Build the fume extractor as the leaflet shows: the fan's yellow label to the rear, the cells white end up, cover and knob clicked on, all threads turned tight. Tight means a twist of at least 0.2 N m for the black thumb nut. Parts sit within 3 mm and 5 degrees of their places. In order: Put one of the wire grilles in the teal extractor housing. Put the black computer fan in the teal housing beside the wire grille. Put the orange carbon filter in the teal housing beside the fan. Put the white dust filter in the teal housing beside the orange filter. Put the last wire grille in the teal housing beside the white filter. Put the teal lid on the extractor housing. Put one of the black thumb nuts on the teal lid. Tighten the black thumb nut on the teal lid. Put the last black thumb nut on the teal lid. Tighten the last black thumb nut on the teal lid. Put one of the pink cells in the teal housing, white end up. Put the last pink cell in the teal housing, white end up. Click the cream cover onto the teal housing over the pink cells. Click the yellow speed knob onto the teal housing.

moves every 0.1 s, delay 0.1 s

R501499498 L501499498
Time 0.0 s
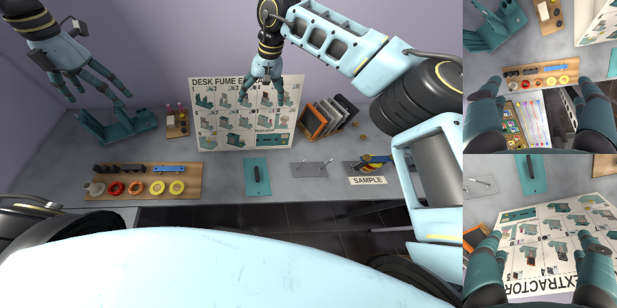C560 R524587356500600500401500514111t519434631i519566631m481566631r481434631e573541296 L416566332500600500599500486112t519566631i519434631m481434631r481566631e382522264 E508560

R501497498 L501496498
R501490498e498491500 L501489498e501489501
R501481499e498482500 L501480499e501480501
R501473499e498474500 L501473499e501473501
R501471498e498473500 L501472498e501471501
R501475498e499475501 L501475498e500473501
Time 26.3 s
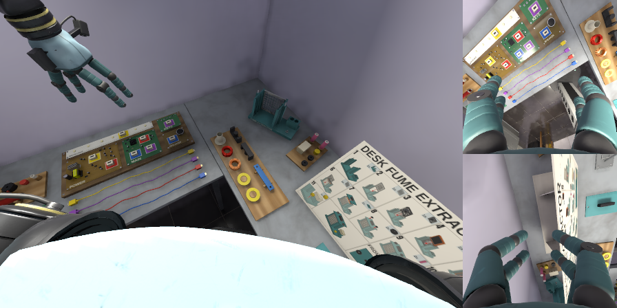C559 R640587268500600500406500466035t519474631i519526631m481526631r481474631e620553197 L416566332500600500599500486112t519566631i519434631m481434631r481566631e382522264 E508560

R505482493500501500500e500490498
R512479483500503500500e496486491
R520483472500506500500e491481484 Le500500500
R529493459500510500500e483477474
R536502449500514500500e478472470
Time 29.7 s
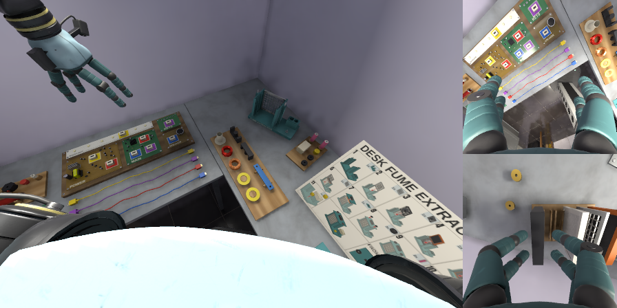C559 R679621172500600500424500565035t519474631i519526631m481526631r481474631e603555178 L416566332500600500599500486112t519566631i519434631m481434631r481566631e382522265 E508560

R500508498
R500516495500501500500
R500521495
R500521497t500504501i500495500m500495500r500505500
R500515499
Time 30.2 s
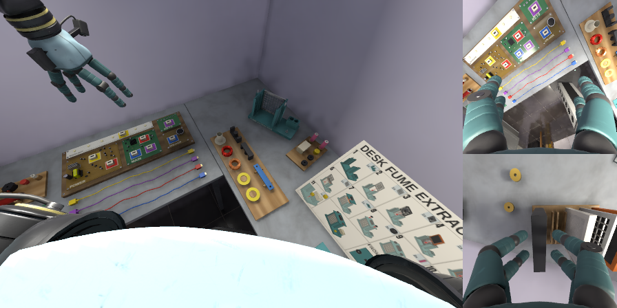C559 R679626171500600500425500566035t519474631i519526631m481526631r481474631e604557179 L416566332500600500599500486112t519566631i519434631m481434631r481566631e382522265 E508560

Rt500504500i500495500m500495500r500505500
Rt500506500i500495500m500495500r500505500
Rt500506500i500495500m500495500r500505500
Rt500505500i500495500m500495500r500505500
Rt500502499i500498499m500498499r500502499
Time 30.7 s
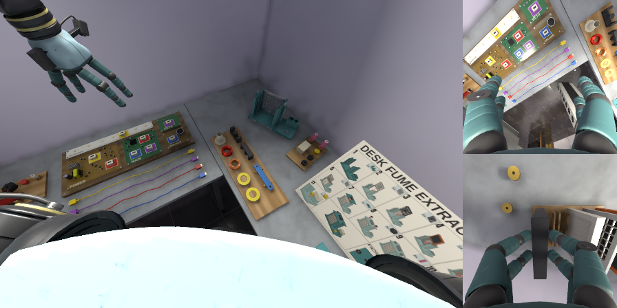C559 R679629171500600500425500566022t519481631i519520631m481520631r481480631e605558180 L416566332500600500599500486112t519566631i519434631m481434631r481566631e382522265 E508560

Rt500509496i500486495m500486495r500513495
Rt500516492i500475488m500475488r500525488
Rt500521490i500468483m500468483r500531483
Rr500530484
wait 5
R499487500
R499474500500500499500
R498456501
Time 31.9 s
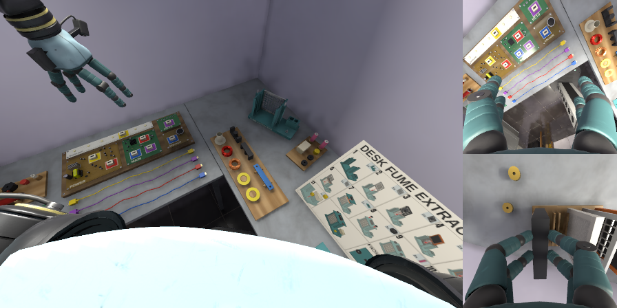C559 R679627171500600500425500566018t519484630i519518631m481518631r481483630e604558180 L416566332500600500599500486112t519566631i519434631m481434631r481566631e382522265 E508560

R498441501e492476492
R497430504
R495424508
R493422514
R490422520
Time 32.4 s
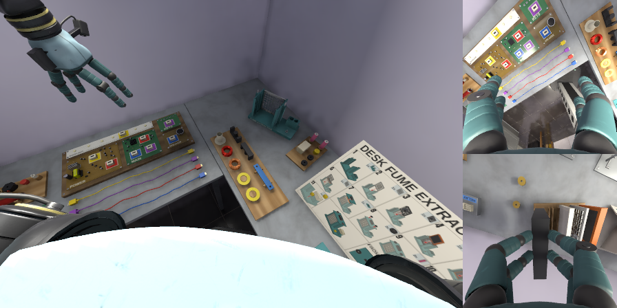C559 R678602173501600500425501566018t519484630i519518631m481518631r481483630e602548177 L416566332500600500599500486112t519566631i519434631m481434631r481566631e382522265 E508560

R487425528e492470499
R484429535
R480436543
R477442550
R473451557t500519492r500529485
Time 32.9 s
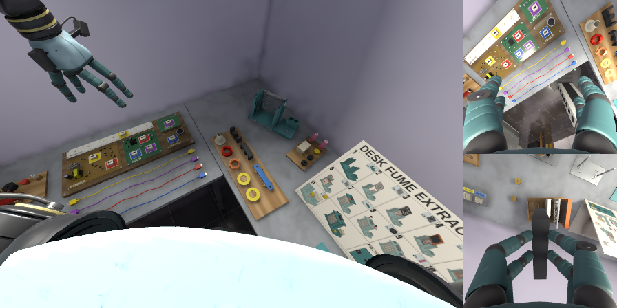C559 R673573186501600499425501566018t519484630i519518631m481518631r481483630e598535176 L416566332500600500599500486112t519566631i519434631m481434631r481566631e382522265 E508560

R471460563
R469470568
R467478570e503493505
R467485572
R466491573
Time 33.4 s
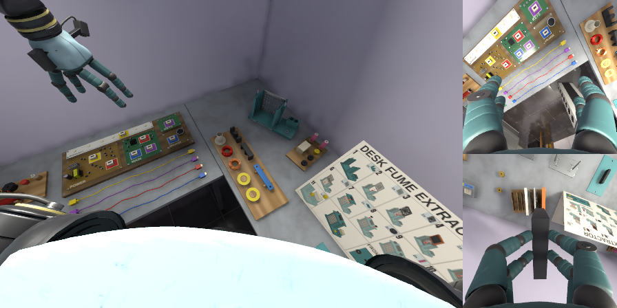C559 R661559212501600499425502566018t519484630i519518631m481518631r481483630e596527177 L416566332500600500599500486112t519566631i519434631m481434631r481566631e382522265 E508560

R466495573
R466498574
R466498574
R466499574e525494527
R466499574e528496532
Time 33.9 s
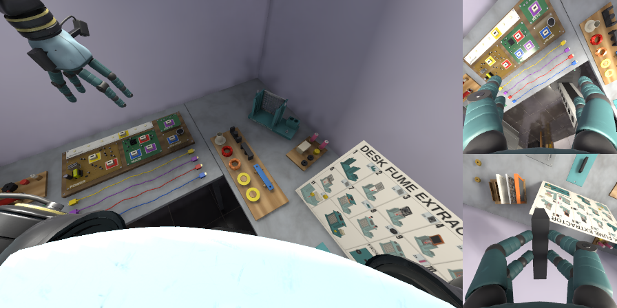C559 R648557242501600499425502566018t519484630i519518631m481518631r481483630e602524183 L416566332500600500599500486112t519566631i519434631m481434631r481566631e382522265 E508560

R467499572e525490537
R469499568e521485539
R471499561e518486539
R476499549e516492533
R483499535
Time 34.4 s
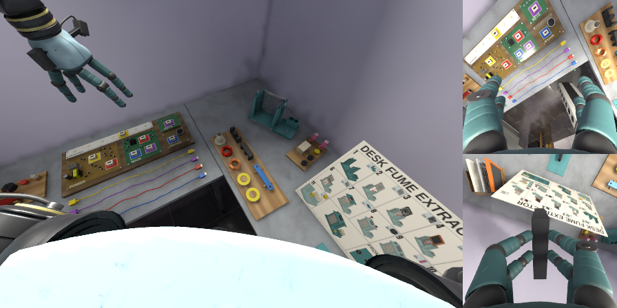C559 R635556269501600499425502566018t519484630i519518631m481518631r481483630e611519197 L416566332500600500599500486112t519566631i519434631m481434631r481566631e382522264 E508560

R490499520
hold
hold
hold
hold
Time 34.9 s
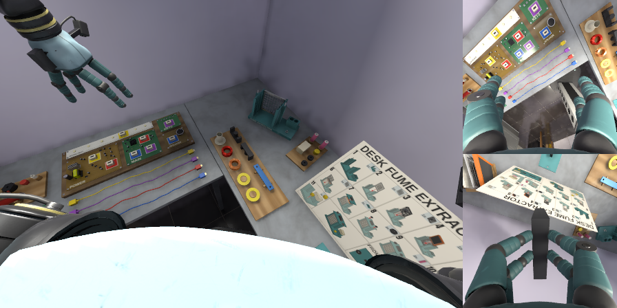C559 R632557277500600500425500566018t519484630i519518631m481518631r481483630e615518204 L416566332500600500599500486112t519566631i519434631m481434631r481566631e382522264 E508560

hold
B500500503
B501501512
B503502525
B504503538
B505504549
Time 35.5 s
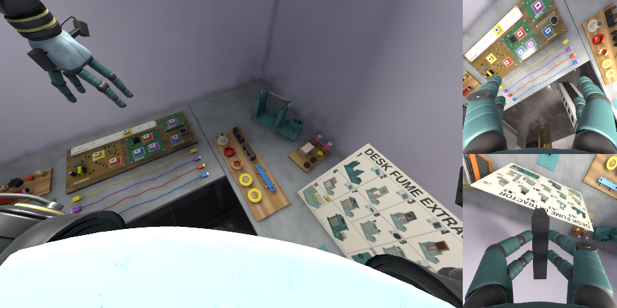C559 R632557277500600500425500566018t519484630i519518631m481518631r481483630e614518206 L416566332500600500599500486112t519566631i519434631m481434631r481566631e381522264 E508560

B506505558
R498499499 B507505566
Rt500518493i500468483m500469483 B507506572
B508506575
B508506576
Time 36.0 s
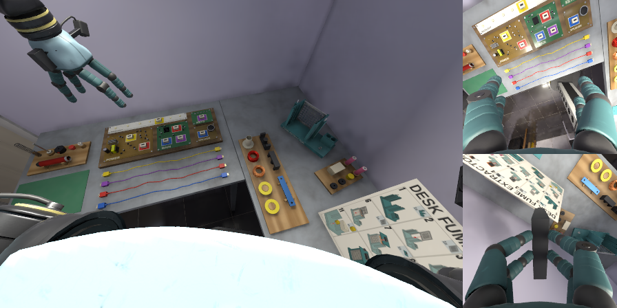C559 R632557277500600500425500566018t519484630i519518631m481518631r481483630e614518204 L416566332500600500599500486112t519566631i519434631m481434631r481566631e382522264 E508560

B507506574
B507506570
B507505564
B506504555
B504504545
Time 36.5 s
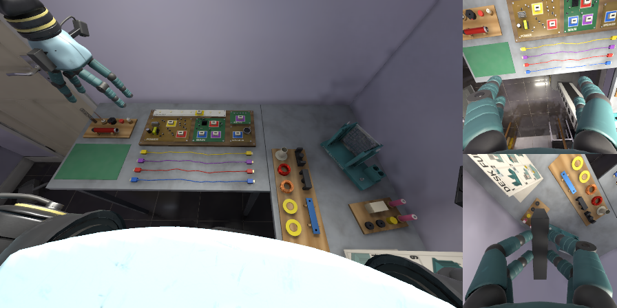C559 R632557277500600500425500566018t519483630i519518631m481518631r481483630e615518204 L416566332500600500599500486112t519566631i519434631m481434631r481566631e382522264 E508560

B503503533
B502501520
B501500508
hold
hold
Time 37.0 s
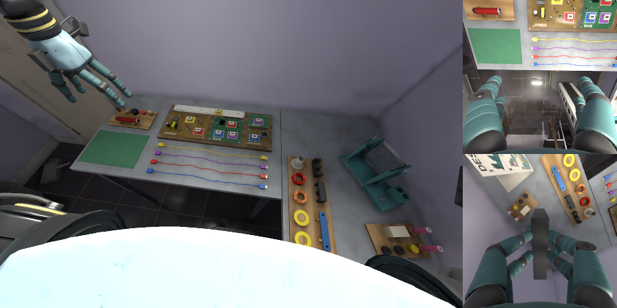C559 R632556277500600500425500566018t519483630i519518631m481518631r481483630e615518204 L416566332500600500599500486112t519566631i519434631m481434631r481566631e382522264 E508560

hold
hold
hold
E491497
E469490
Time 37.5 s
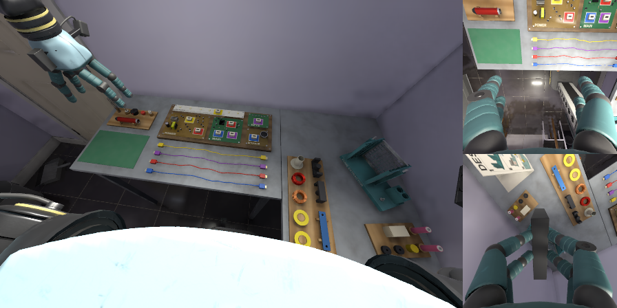C559 R632557277500600500425500566018t519483630i519518631m481518631r481483630e615518204 L416566332500600500599500486112t519566631i519434631m481434631r481566631e382522264 E508560

E436479
E403468
E377460
E362455
E360455
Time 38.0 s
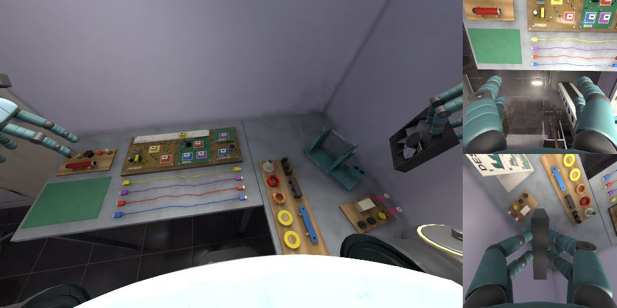C553 R609559318500600500407500536018t519483630i519518631m481518631r481483630e618520244 L387568295500600500598500522112t519566631i519434631m481434631r481566631e379524219 E488553

E372458
E396466
E431478
hold
hold
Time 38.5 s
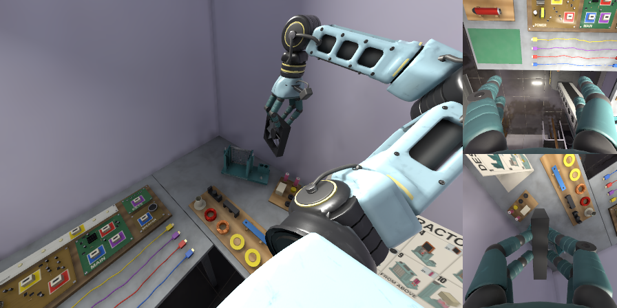C541 R535563364500600500404500473018t519483630i519518631m481518631r481483630e587524309 L372572212500600500565500576112t519566631i519434631m481434631r481566631e410528147 E451541

hold
hold
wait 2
R500500500
R495503507500497500500
R488507516500492500500
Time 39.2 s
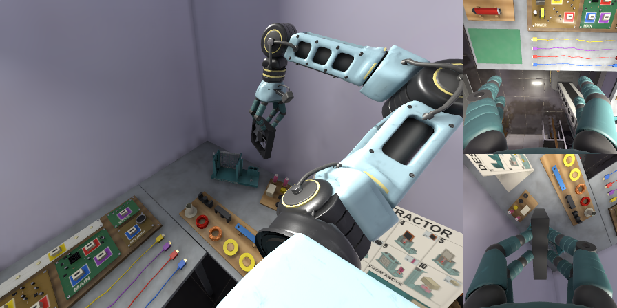C540 R528563365500600500405500468018t519483630i519518631m481518631r481483630e583525314 L373572206500600500561500579112t519566631i519434631m481434631r481566631e415528142 E448540

R479513529500483500500
R471517539500474500500
R467521546500465501500
R466524548500459501500
R466526549500456501500
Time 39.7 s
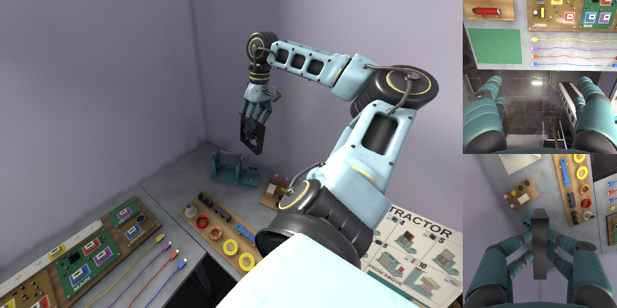C540 R520568377501600500417500445018t519483630i519518631m481518631r481483630e574529326 L373572206500600500561500579112t519566631i519434631m481434631r481566631e415528142 E448540

R466529548500455501500
R465534547501458501500
R465541545501463502500
R470548538501473502500
R477550529501482502500
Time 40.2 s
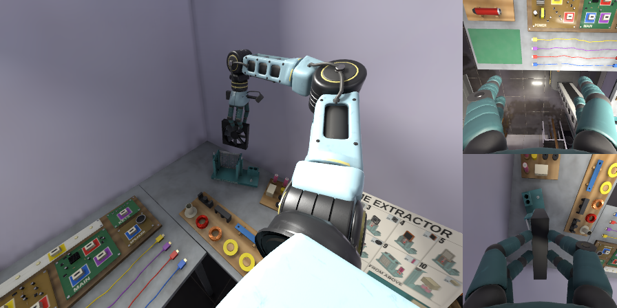C540 R507579395501600498457498410018t519483630i519518631m481518631r481483630e554528338 L373572206500600500561500579112t519566631i519434631m481434631r481566631e415528142 E448540

R486544518502490501500
R493533509502495501500
R497519503
hold
hold
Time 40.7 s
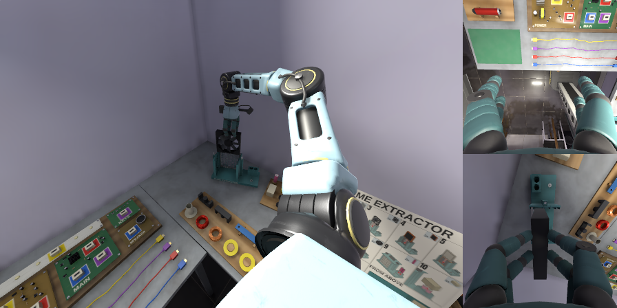C540 R500598405500600498477498403018t519483630i519518631m481518631r481483630e543533342 L373572205500600500561500579112t519566631i519434631m481434631r481566631e415528141 E448540

hold
hold
hold
hold
hold
R502498497
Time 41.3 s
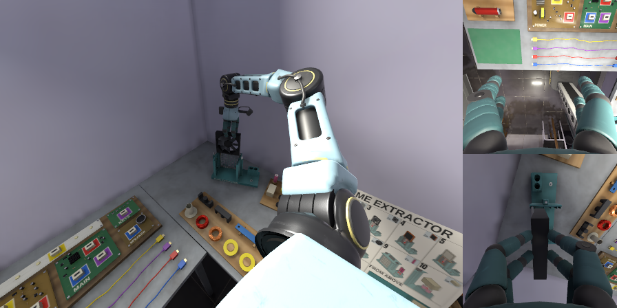C540 R500599405499600499477499403018t519483630i519518631m481518631r481483630e543533342 L373572205500600500561500579112t519566631i519434631m481434631r481566631e415528142 E448540

hold
hold
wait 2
R501499499
R502500500500501501500
R502502500
